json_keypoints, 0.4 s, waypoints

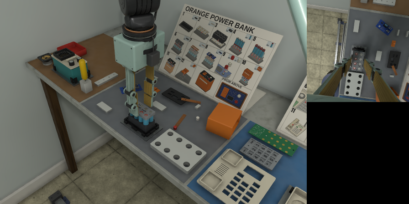R 730 -336 99, 0 0 -100, 0 -100 0, 54. Camera 261 115 643, 52 -57 -64, -73 -69 1
{"arm": {"points": [730.0, -336.0, 218.9, 729.4, -299.4, 98.9, 729.6, -373.0, 99.0]}}

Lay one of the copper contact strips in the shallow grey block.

{"arm": {"points": [733.0, -363.7, 245.5, 720.2, -351.5, 125.1, 724.4, -390.8, 127.2]}}
